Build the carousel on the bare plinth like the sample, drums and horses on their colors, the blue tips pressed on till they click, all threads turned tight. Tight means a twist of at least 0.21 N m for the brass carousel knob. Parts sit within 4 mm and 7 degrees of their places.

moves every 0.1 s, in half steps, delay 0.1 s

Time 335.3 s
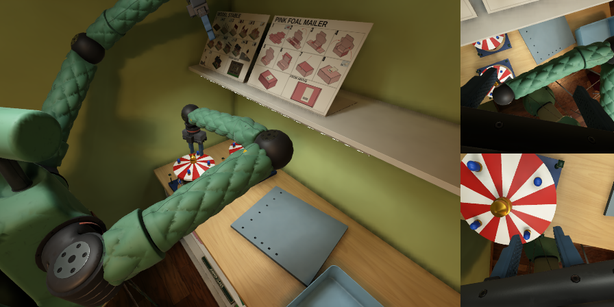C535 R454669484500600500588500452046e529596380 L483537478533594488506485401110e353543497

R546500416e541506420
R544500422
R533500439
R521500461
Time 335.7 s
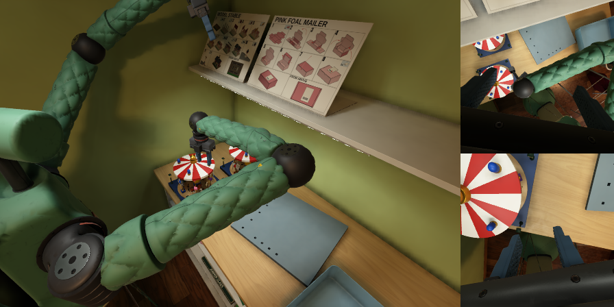C535 R465669467500600501588500452046e537596363 L483537478533594488506485401110e353543497

R509498482
hold
R497498500
hold
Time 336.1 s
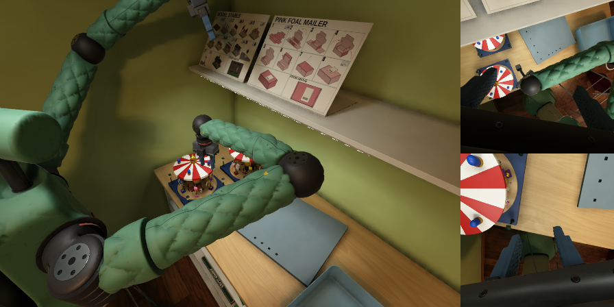C535 R467670463500600500588500452046e538597361 L483537478533594488506485401110e353543497

hold
hold
R496496499
hold
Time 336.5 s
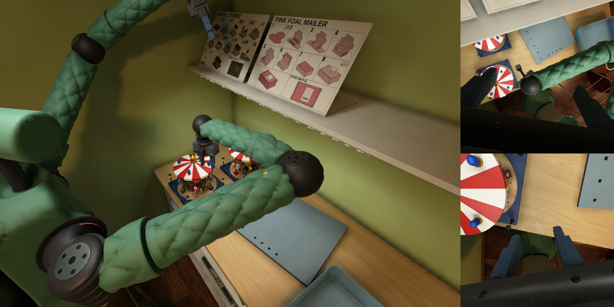C535 R467670463500600500588500452046e538596361 L483537478533594488506485401110e353543497

hold
R497498500
hold
hold
hold
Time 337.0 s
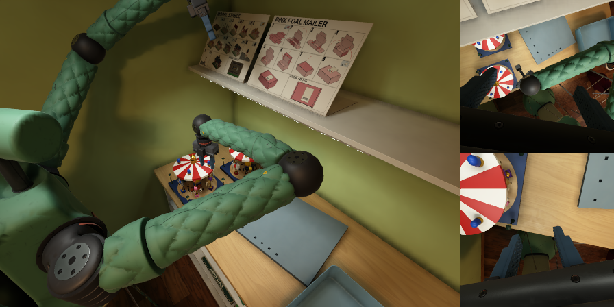C535 R467670464500600500588500452046e537596361 L483537478533594488506485401110e353543497

hold
hold
hold
hold
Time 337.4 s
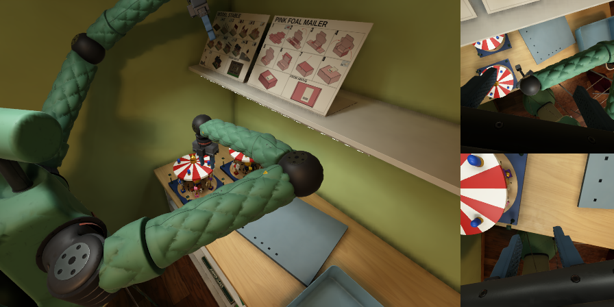C535 R467670464500600500588500452046e537596361 L483537478533594488506485401110e353543497

hold
hold
hold
hold
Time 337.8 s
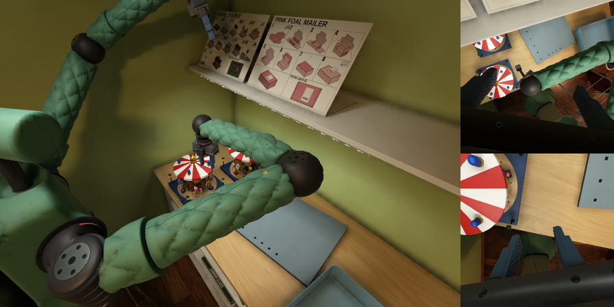C535 R467670464500600500588500452046e537596361 L483537478533594488506485401110e353543497

done
